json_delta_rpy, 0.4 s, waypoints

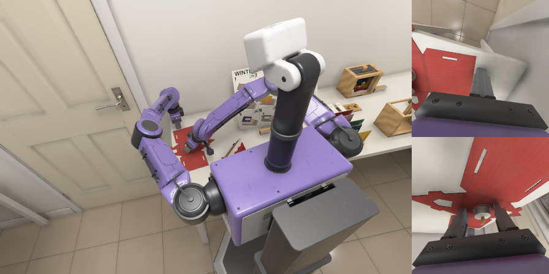R 480 154 19, 44 26 -86, -50 87 0, 56. L 648 177 12, 2 0 -100, 100 -8 2, 0. Base. Camera -210 245 829, 65 -16 -74, -35 -93 -11

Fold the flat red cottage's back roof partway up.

{"right": {"position": {"x": -1.1, "y": -0.1, "z": -8.1}, "rotation": {"roll": -0.6, "pitch": 0.8, "yaw": 0.1}}, "left": {"position": {"x": -7.9, "y": 0.3, "z": -1.1}, "rotation": {"roll": -0.4, "pitch": 0.6, "yaw": 0.0}}}
